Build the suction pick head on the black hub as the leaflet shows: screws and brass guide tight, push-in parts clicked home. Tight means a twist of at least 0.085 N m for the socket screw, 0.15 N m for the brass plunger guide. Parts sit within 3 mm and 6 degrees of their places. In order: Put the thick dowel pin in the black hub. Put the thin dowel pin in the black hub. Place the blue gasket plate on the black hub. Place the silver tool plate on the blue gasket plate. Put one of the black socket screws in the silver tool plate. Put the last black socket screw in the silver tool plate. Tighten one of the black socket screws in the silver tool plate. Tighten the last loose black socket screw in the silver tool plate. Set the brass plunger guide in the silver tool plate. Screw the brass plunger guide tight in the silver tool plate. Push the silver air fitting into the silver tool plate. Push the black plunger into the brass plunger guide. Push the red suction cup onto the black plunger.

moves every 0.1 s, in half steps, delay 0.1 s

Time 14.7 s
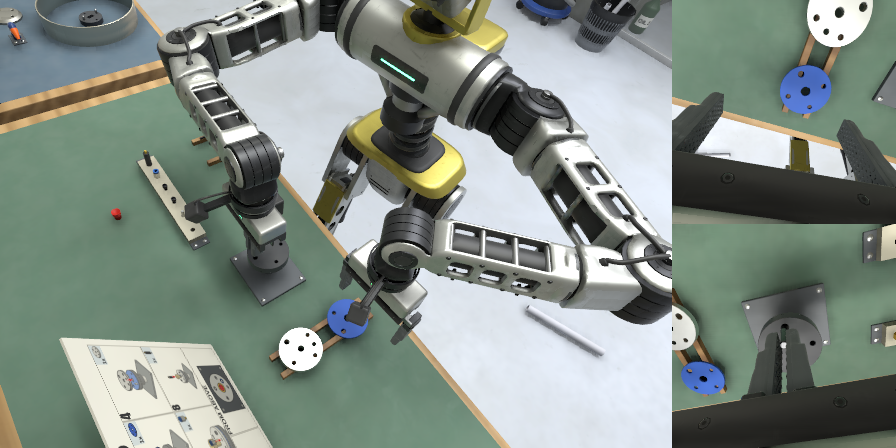C554 R488663349500600500439500580006e454617412 L537660322500600500433500574110e609602312

R500516500
R500514500
R500514500
R500516500
R500518500
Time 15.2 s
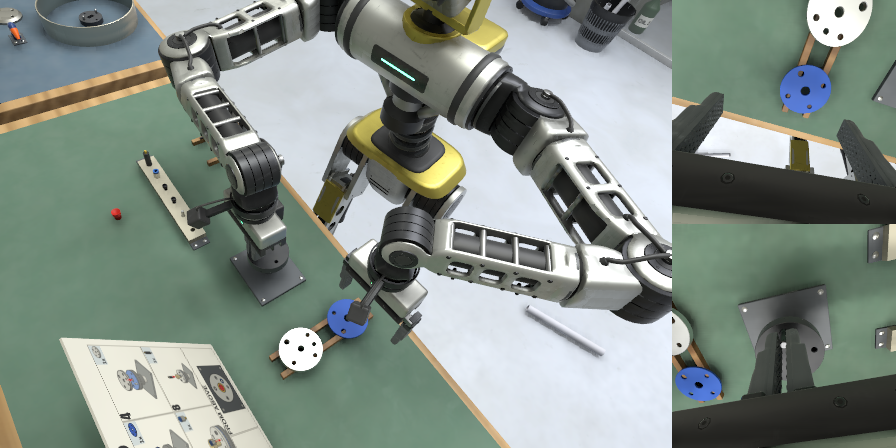C554 R488667349500600500439500580006e454618413 L537660322500600500433500574110e609602312

R500508500
hold
hold
R500502500500500500520
hold
hold
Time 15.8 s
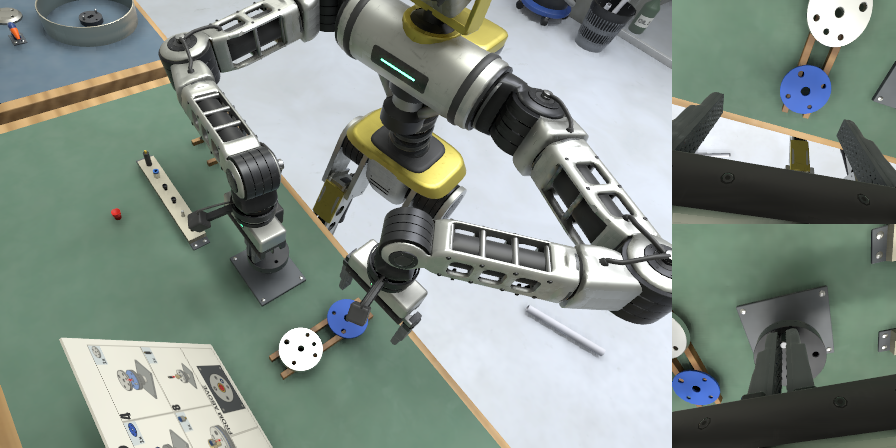C554 R488668349500600500439500580026e454619413 L537660322500600500433500574110e609602312

hold
R500496500
R500482500
R498466501
R489464509
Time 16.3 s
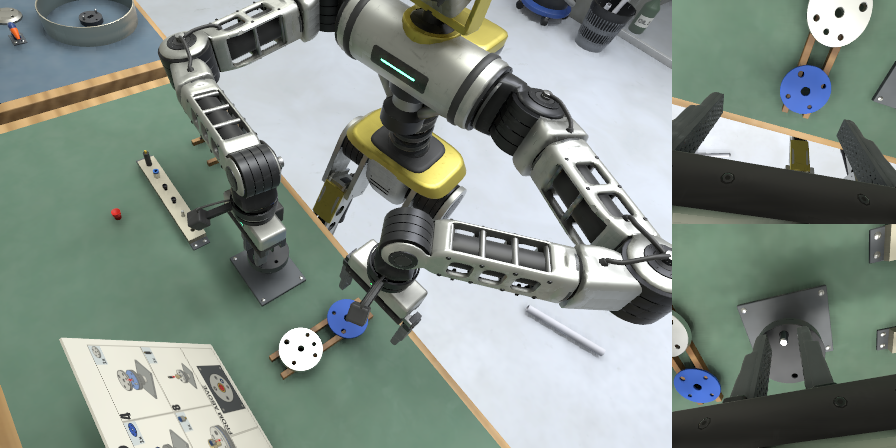C554 R488665349500600500439500580026e454617413 L537660322500600500433500574110e609602312

R475474520
R448494538
R428514554
R417530563
R415538564
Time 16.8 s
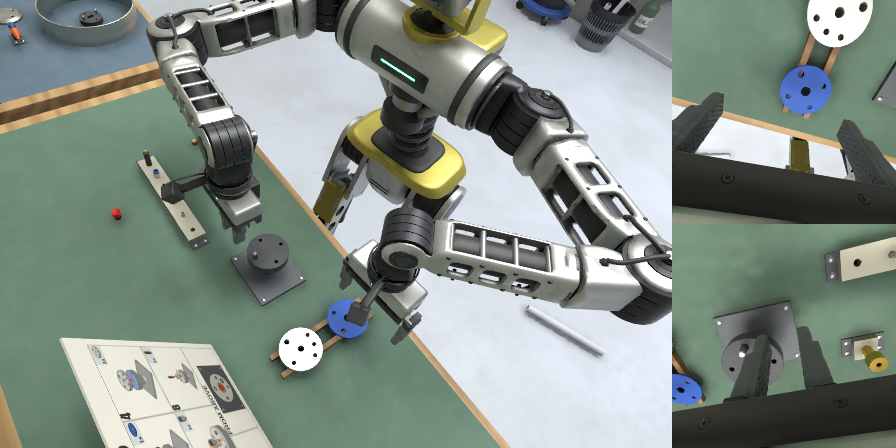C554 R473665360500600500439500580026e445617427 L537660322500600500433500574110e609602312

R415542564
R416542561
R422540559
R433536550
R455532533
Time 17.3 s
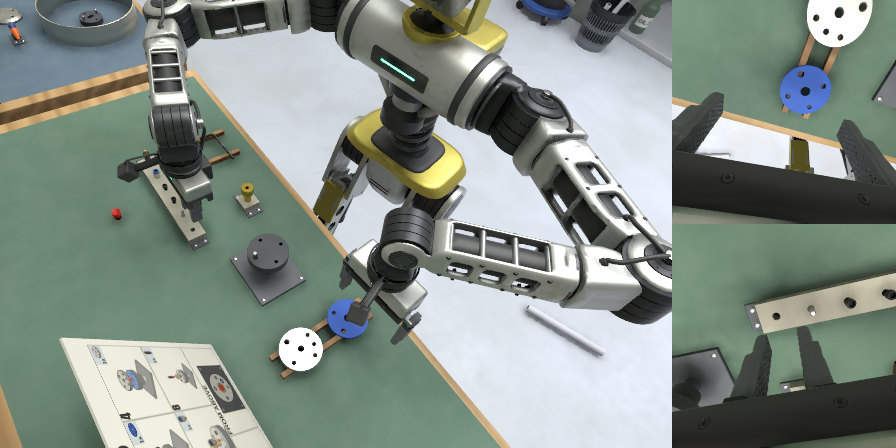C554 R452675377500600500439500580026e439621448 L537660322500600500433500574110e609602312

R476530519
R491530507
R494530502
R498520501
hold
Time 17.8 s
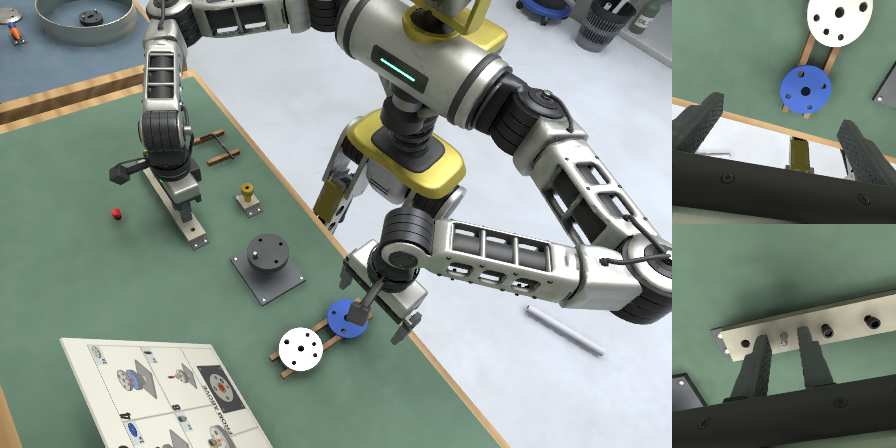C554 R449683379500600500439500580026e439623450 L537660322500600500433500574110e609602312

hold
hold
R500498500500500500474
hold
hold
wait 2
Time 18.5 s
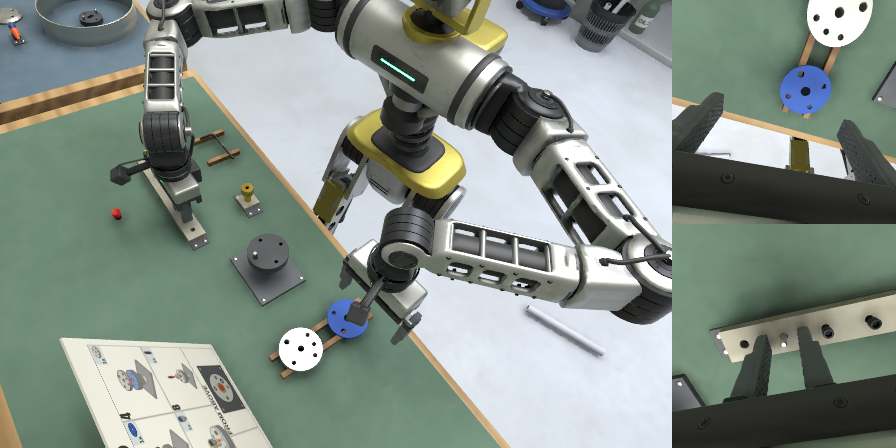C554 R449683379500600500439500580026e439623451 L537660322500600500433500574110e609602312

hold
hold
hold
R499492498
R500476500
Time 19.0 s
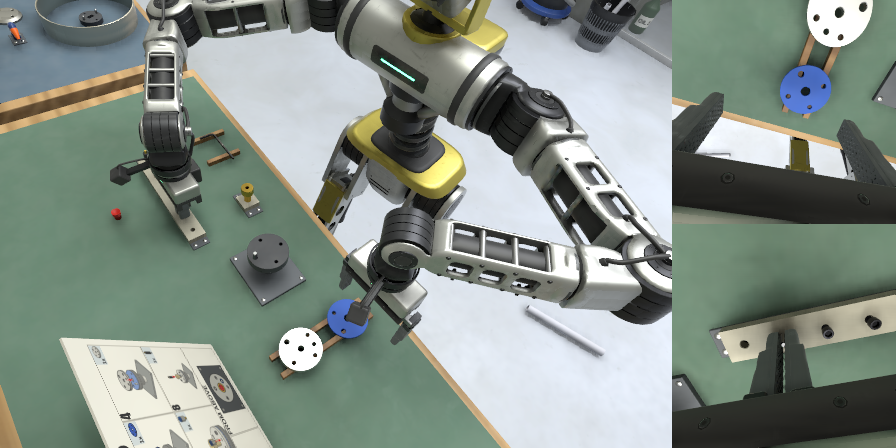C554 R449682379500600500439500580004e439623451 L537660322500600500433500574110e609602312

R506464498
R513460494
R533462484
R559462474
R576462468
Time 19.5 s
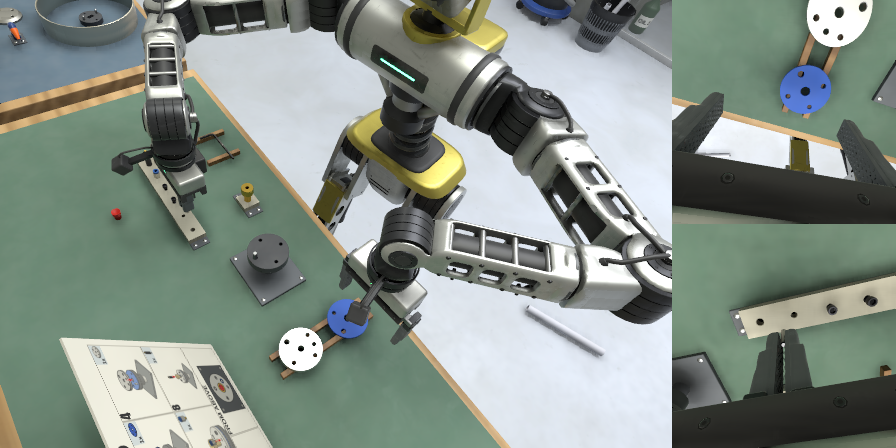C554 R456672376500600500439500580004e439620446 L537660322500600500433500574110e609602312

R584462464
R588462463
R588462463
R587462462
R587466462
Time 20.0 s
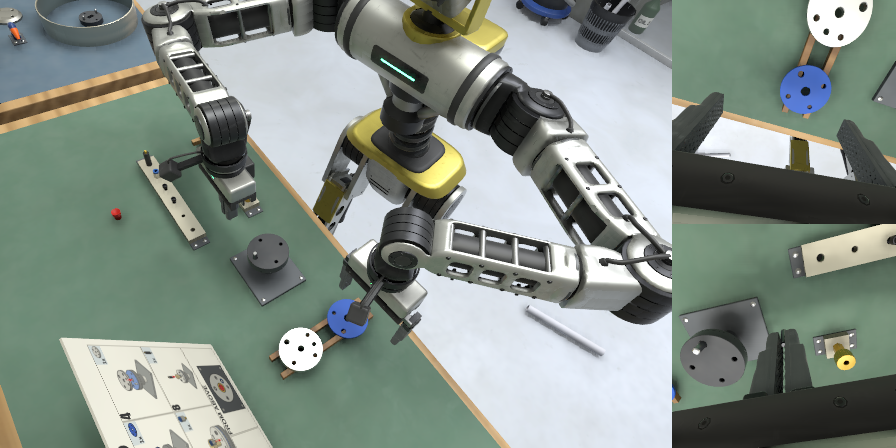C554 R479662366500600500439500580004e444617428 L537660322500600500433500574110e609602312

R586472463
R582482466
R566494474
R540506483
R518516491
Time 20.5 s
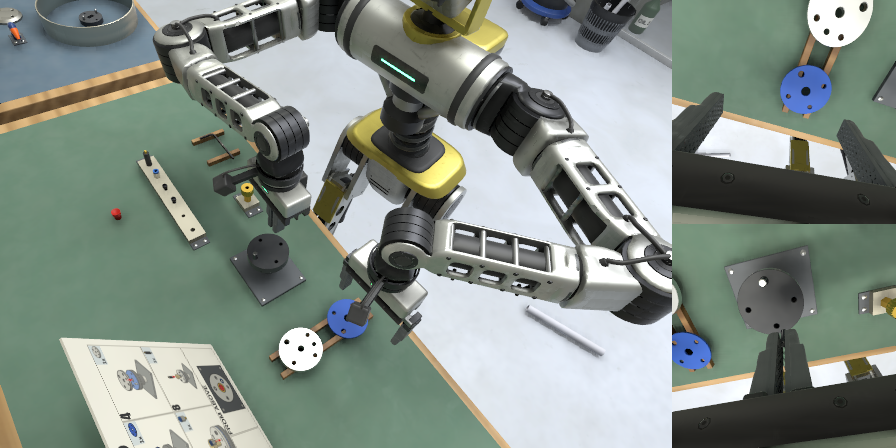C554 R498658358499600500439499580004e453615413 L537660322500600500433500574110e609602312

R508522497
R504520499
hold
R500502500
hold
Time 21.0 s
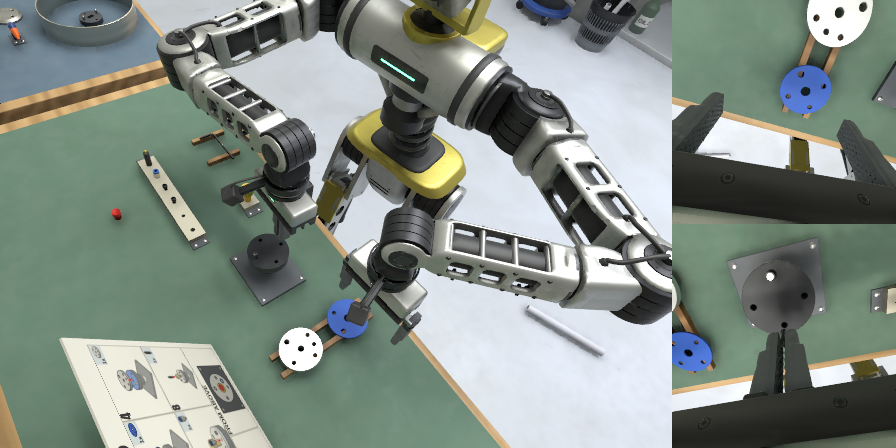C554 R499662358500600500439500580004e454617413 L537660322500600500433500574110e609602312

hold
R500512500
R500522500
R498524501
R498522501
R500520500
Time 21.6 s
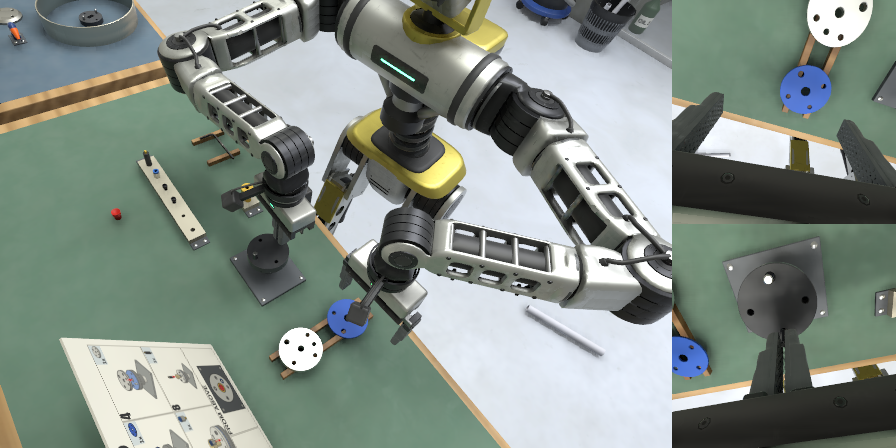C554 R499666358500600500439500580004e454619413 L537660322500600500433500574110e609602312

R500516500
R500510500
hold
hold
R500504500500500500520 L500500500500500500482
hold
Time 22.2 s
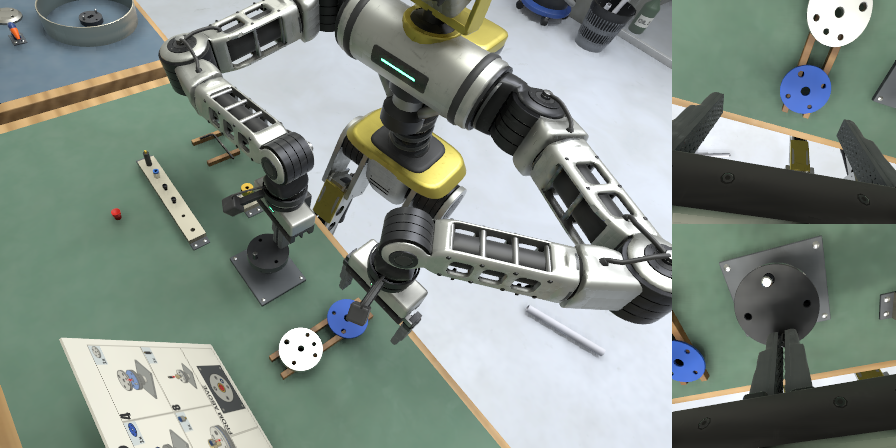C554 R499668358500600500439500580016e454620413 L537660322500600500433500574093e609602312

hold
hold
R500490500
R500474500
R494464502 L495510504500498500500
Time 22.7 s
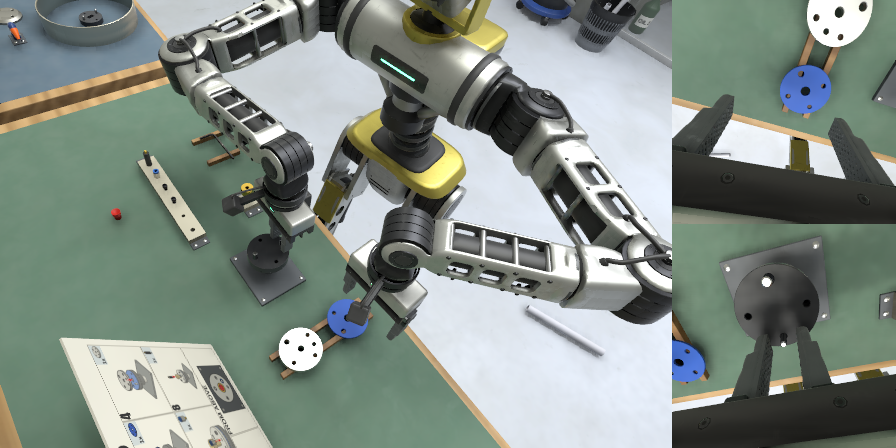C554 R499666358500600500439500580024e454619413 L537660322500600500433500574092e609602312

R485464507500502500500 L490528513500490500500
R464474518500504500500 L485548522499484498500e471508495
R436488532 L478562530500478500500
R415496544500504500500 L478562527500478500500
R406500549 L485552517500480500500
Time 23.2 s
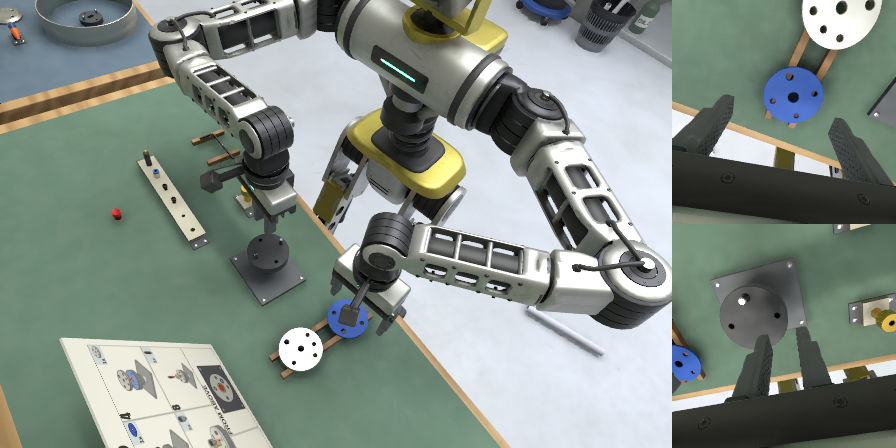C554 R486661364500600500442500581024e446616424 L533673328500600500422500563092e602605310

R406500549500504500500 L493542508500486500500
R406500549 L498536504
R404500550503504500500 L498524501
R404500550503504500500 L500510500
R407500547500504500500
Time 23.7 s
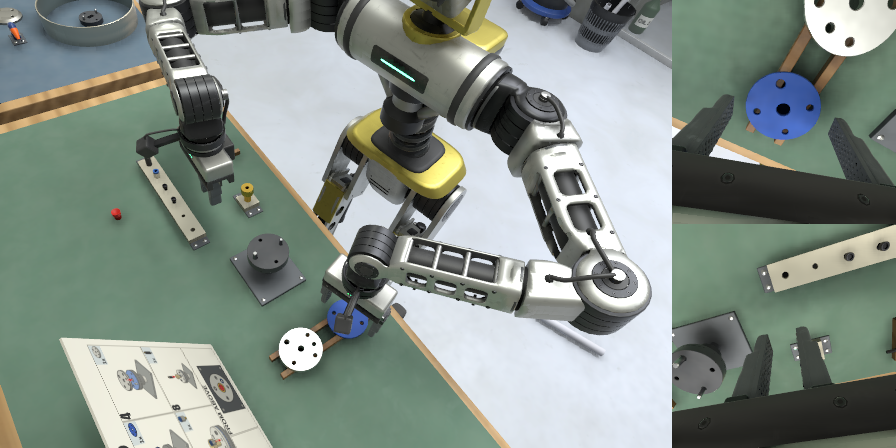C554 R460661378500600500444500583024e439615446 L532681329500600500418500558092e599609310

R412500546500504500500
R424500539
R445500528501502502500
R467500516
R485498507500502500500
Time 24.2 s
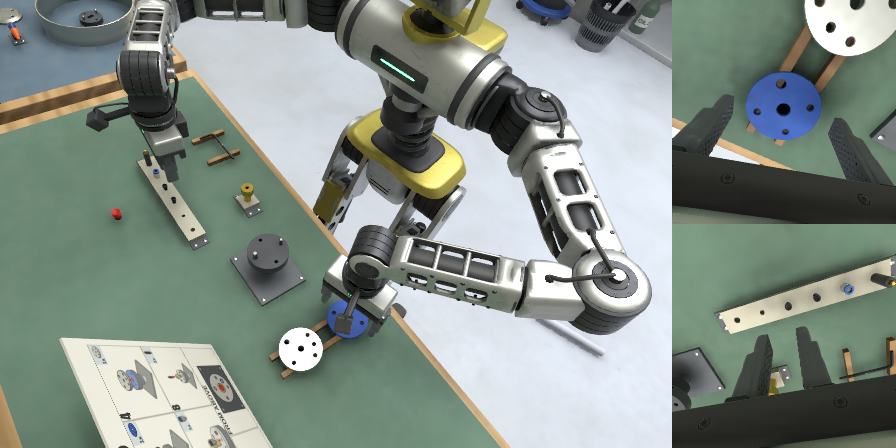C554 R443661387500600500446500584024e437614458 L532681329500600500419500558092e599609310

hold
hold
hold
L500510500
L500518500
L500520500
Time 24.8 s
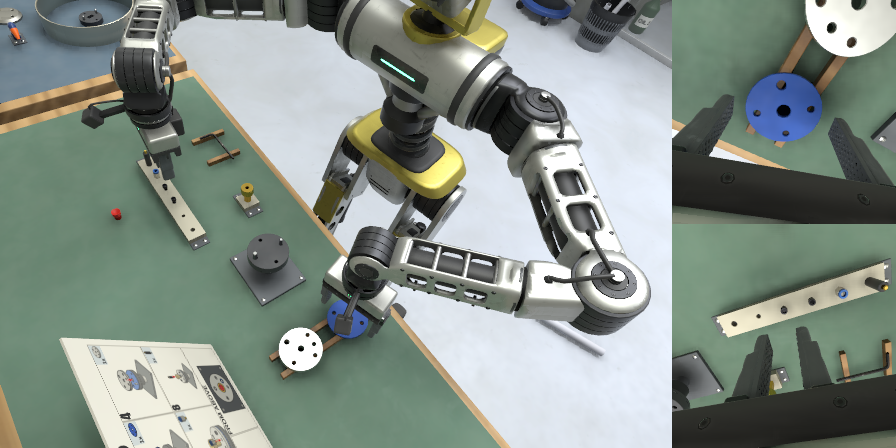C554 R443660387500600500447500585024e437614458 L532682329500600500419500558092e599610310

L500518500
L500510500
hold
hold
L500500500500500500460
L500500500500500500460
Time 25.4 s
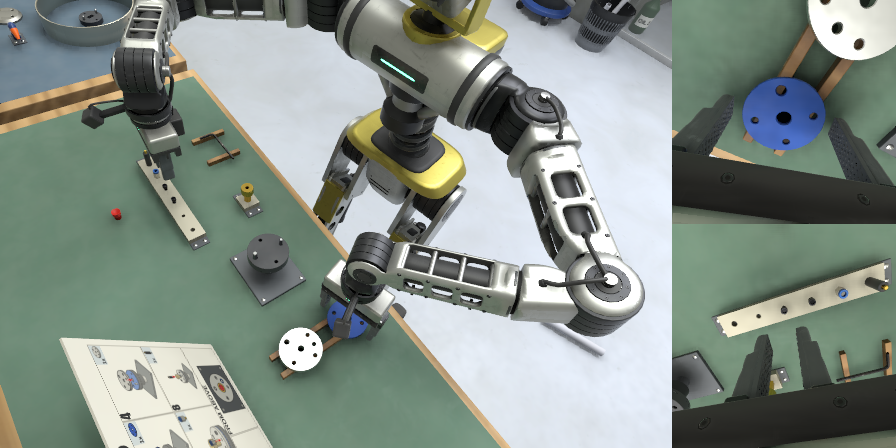C554 R443660387500600500447500585024e437614458 L532685329500600500419500558092e599611310

L500500500500500500460
L500500500500500500490
L500492500500500500490
L498476501500500500490
L489462506500504500500
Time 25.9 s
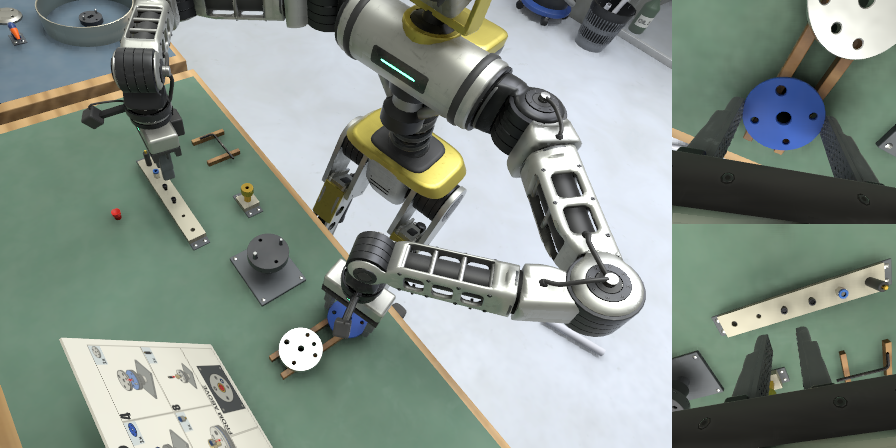C554 R443660387500600500447500585024e437614458 L532683329500600500419500558074e599610310

L476456514500512500500
L459452525500520500500
R500502500 L442446536500526500500e439470500
L431444544500530500500
L426446545500532500500
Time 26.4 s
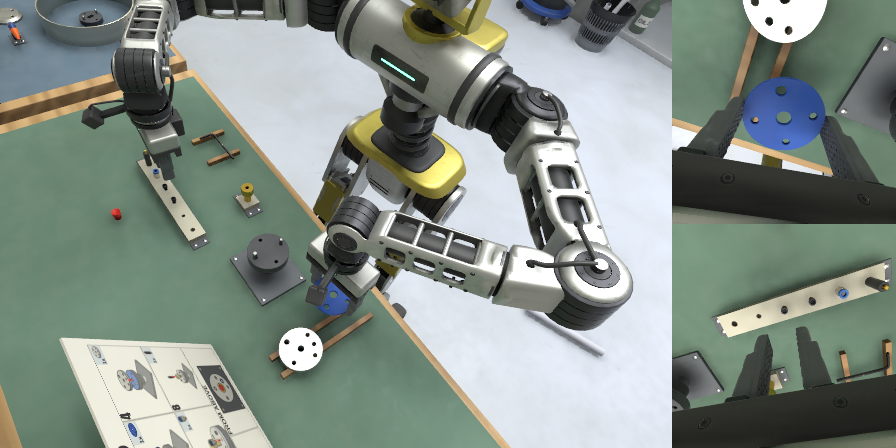C554 R443660387500600500447500585024e437614458 L520669337500600500431500573074e586604310

L423452548500532500500
L422460549500532500500
L422468549501530502500
L425476547501530502500
L440488537500528500500
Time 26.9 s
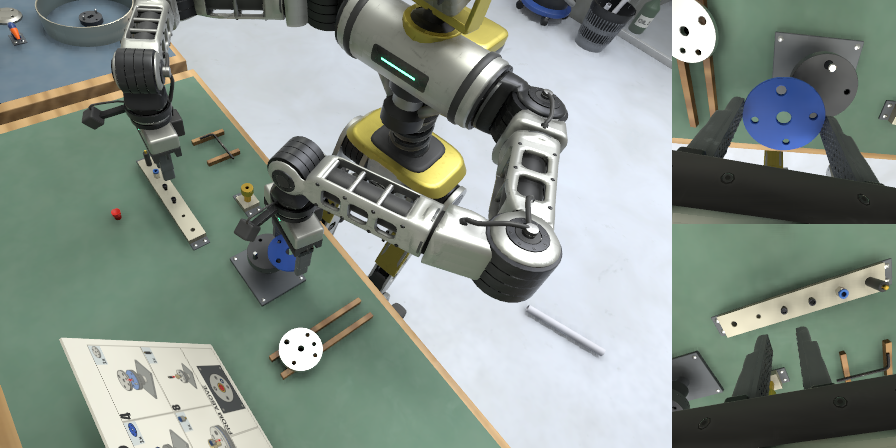C554 R443661387500600500447500585024e437614458 L499659350500600500455500589074e563600317

L462502523498524501500
L481514512500516503500
L492522503
L498520501
hold
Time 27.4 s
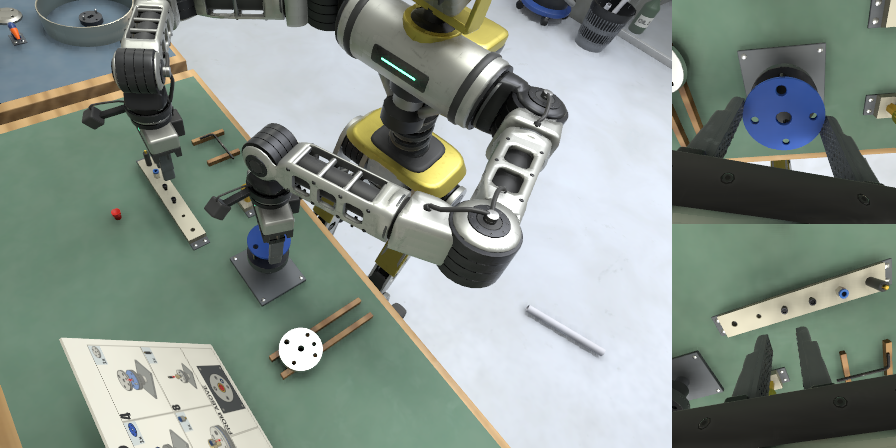C554 R443661387500600500447500585024e437614458 L493662353500600500467500594074e557602320

L500502500
hold
hold
L500510500
L499518498
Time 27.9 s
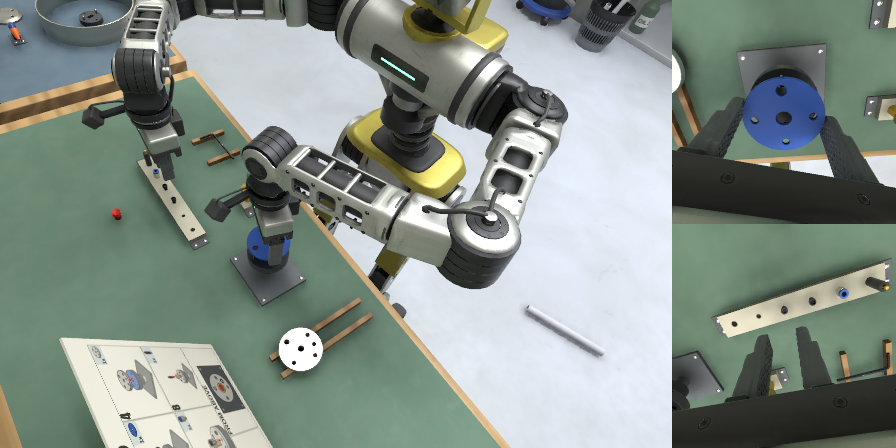C554 R443661387500600500447500585024e437614458 L493663353500600500467500594074e557602320

L499520498
L499516498
L498514501
L498514501
L500516500
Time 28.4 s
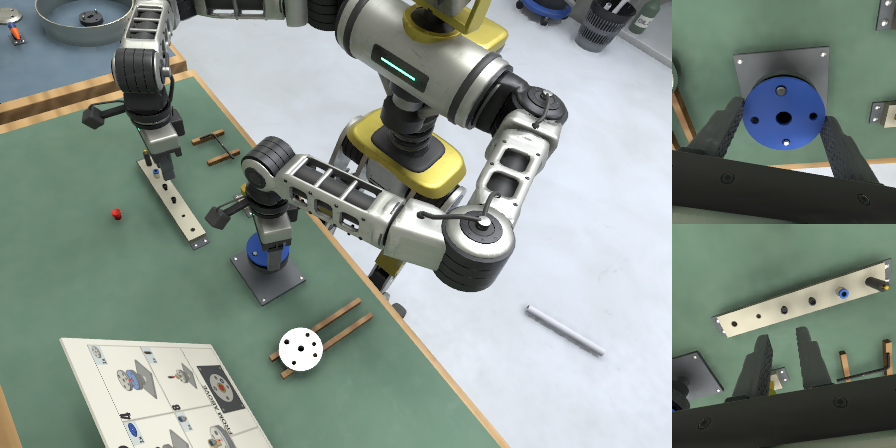C554 R443661387500600500447500585024e437614458 L493668353500600500467500594074e557605320

L500514500
L500508500
hold
R500500500
hold
L500504500500500500518
hold
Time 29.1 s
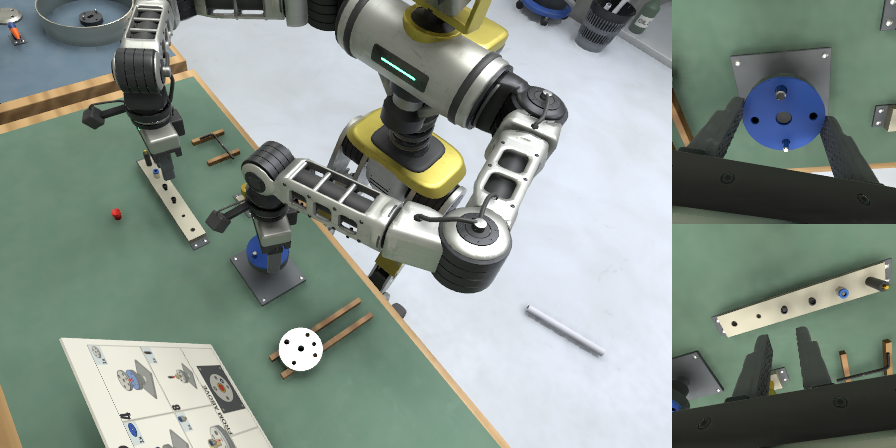C554 R443661387500600500447500585024e437614458 L493669353500600500467500594074e556606320

hold
hold
L502496499
L502480499
L502466499e504474499
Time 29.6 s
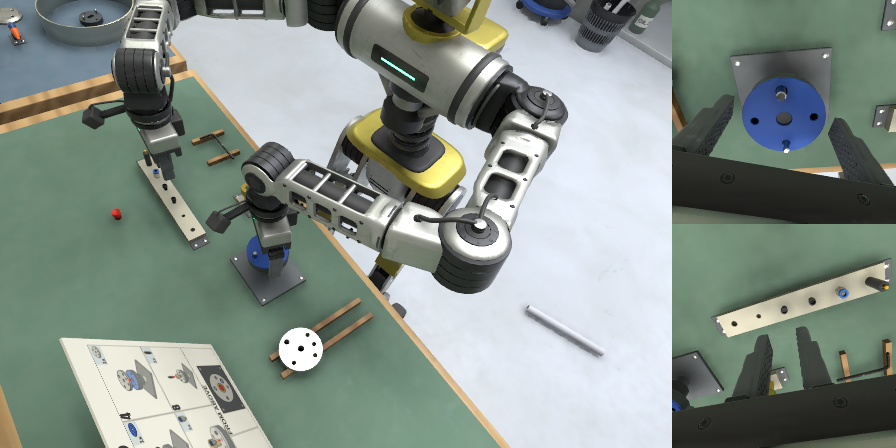C554 R443661387500600500447500585024e437614458 L493668353500600500467500594092e557605320

L504462492500502500500
L510466480
L521478453502504499500
L533494426
L541506409500504500500
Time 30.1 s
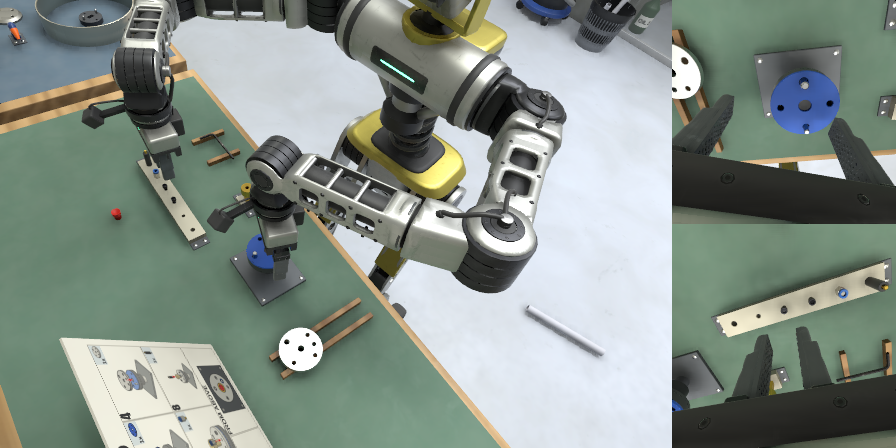C554 R443660387500600500447500585024e437615458 L497661343500600500469500595092e564601316

L544516407500504500500
L542530408500504500500
L540540412500504500500
L536544423499504498500
L530542435497504500500
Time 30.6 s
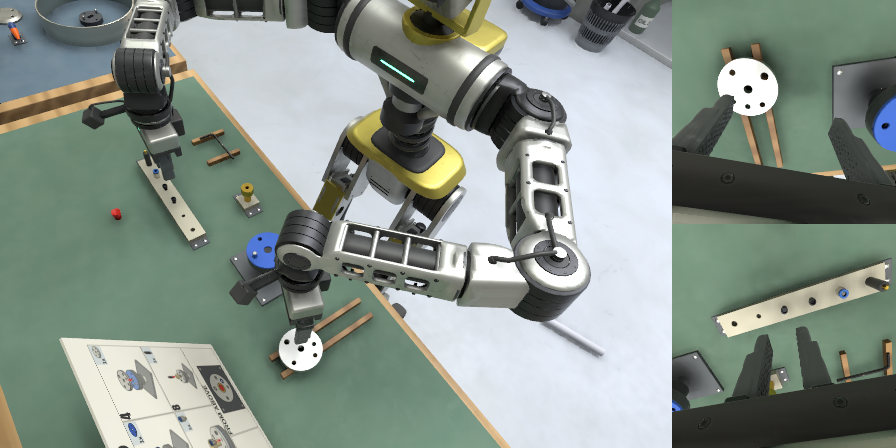C554 R443661387500600500447500585024e437615458 L508669320500600500473500596092e580606311

L518536458498504501500
L510532477
L504530492500502500500
L500528497
L500518500
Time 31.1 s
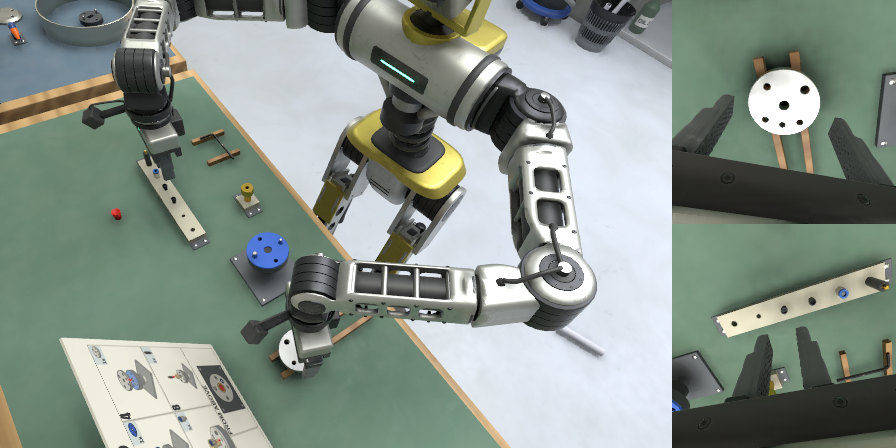C554 R443661387500600500447500585024e437615458 L511678313500600500475500597092e582610311

hold
hold
hold
L498510501
L498520501
L498526501
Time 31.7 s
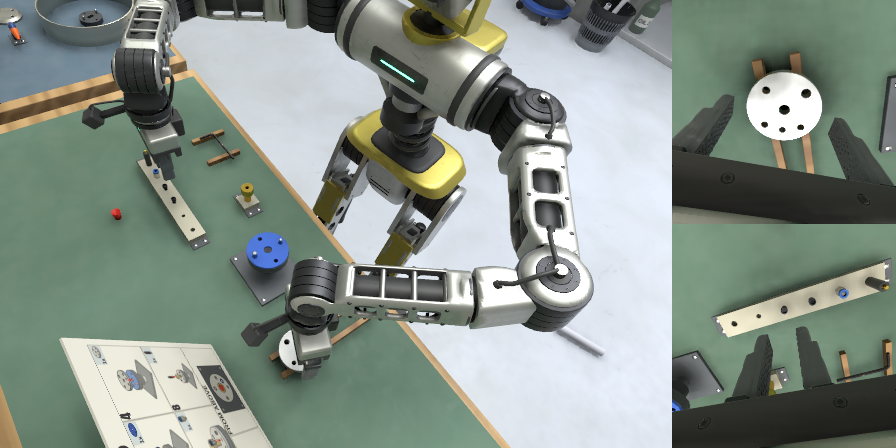C554 R443661387500600500447500585024e437615458 L511681314500600500475500597092e582611311

L499522498
L500514500
hold
L500500500
hold
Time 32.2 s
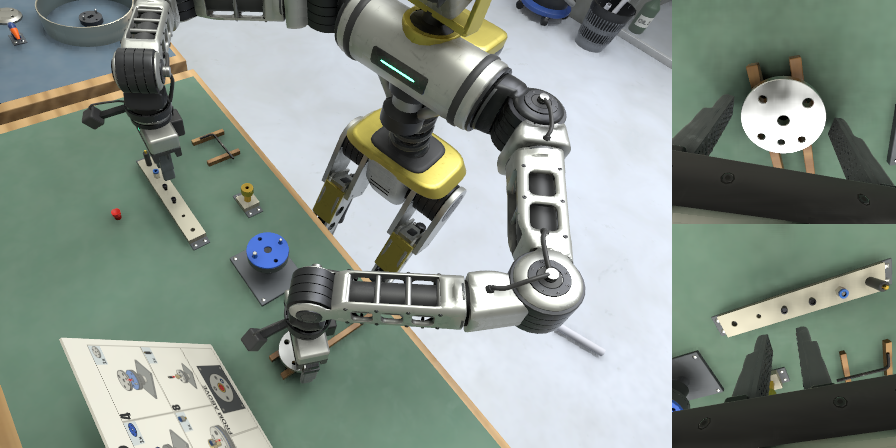C554 R443661387500600500447500585024e437615458 L511684313500600500475500597092e581613311

L500500500500500500460
L500500500500500500460
L500500500500500500460
L500500500500500500490
L500498500500500500490
L498484501500500500490
L498468504500498500500e502478499
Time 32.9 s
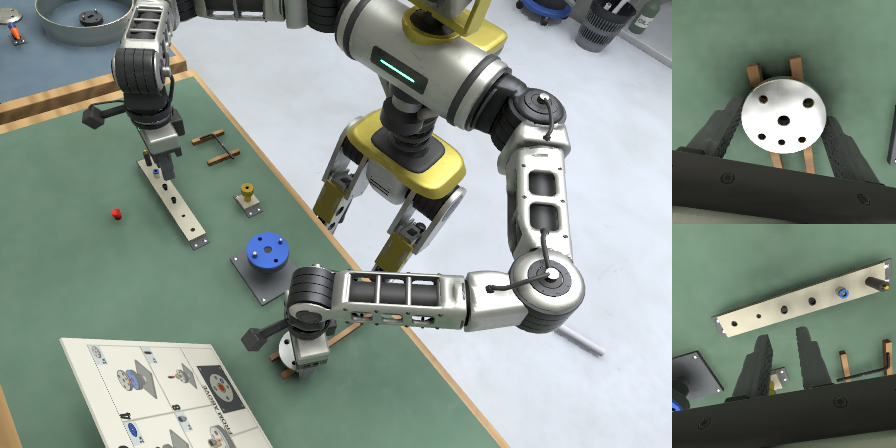C554 R443661387500600500447500585024e437615458 L511684313500600500475500597075e581612311

L492458516500486500500
L486454531500472500500
L477446551500460500500
L470440565500452500500
L467440574502448499500
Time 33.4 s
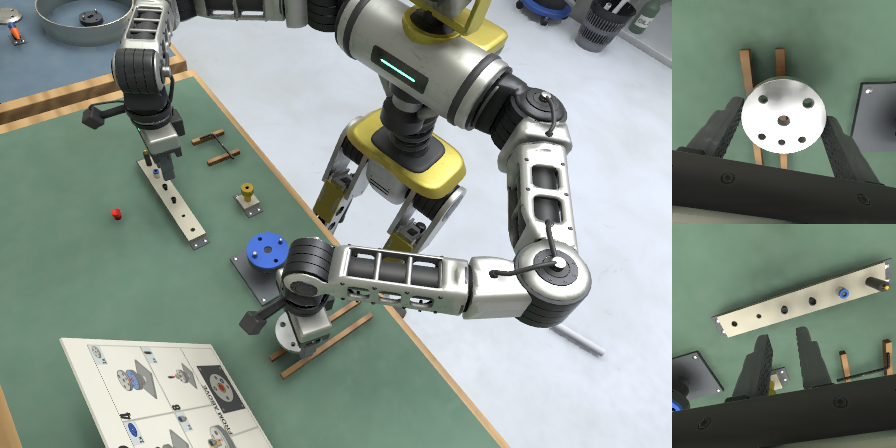C554 R443661387500600500447500585024e437614458 L507672322499600500453500588075e577606312

L467442574502446499500
L463454580500446500500
L463466585500446500500
L464474584500446500500
L467480572500448500500e447482526
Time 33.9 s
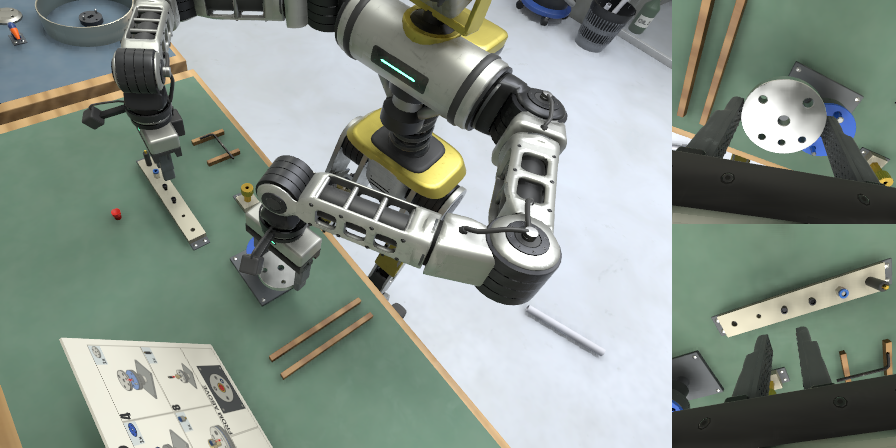C554 R443661387500600500447500585024e437614458 L498659344500600500417500555075e563600317

L476494550501456502500e466484519
L487506528501466502500e479496512
L497518512500480500500
L499522506
L498514501
